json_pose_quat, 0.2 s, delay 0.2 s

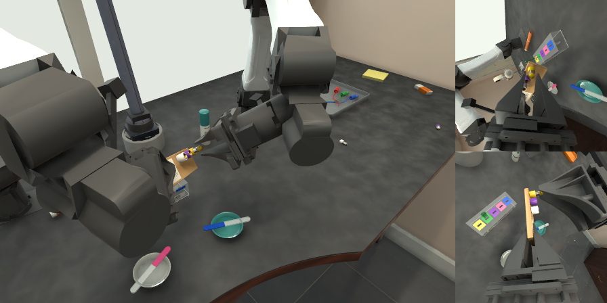R 290 -42 154, -29 64 -71, 45 75 49, 8. L 251 43 138, -45 -75 -49, 54 21 -82, 21. Camera 623 -146 447, -66 43 -61, 54 84 0
{"right": {"position": [0.290, -0.042, 0.154], "rotation": [0.217, -0.172, -0.910, -0.310], "gripper": 0.008}, "left": {"position": [0.251, 0.043, 0.138], "rotation": [0.047, -0.375, -0.777, 0.504], "gripper": 0.021}}

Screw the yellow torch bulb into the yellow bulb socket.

{"right": {"position": [0.291, -0.042, 0.154], "gripper": 0.000}, "left": {"position": [0.250, 0.042, 0.140], "rotation": [0.252, -0.021, -0.861, 0.441]}}
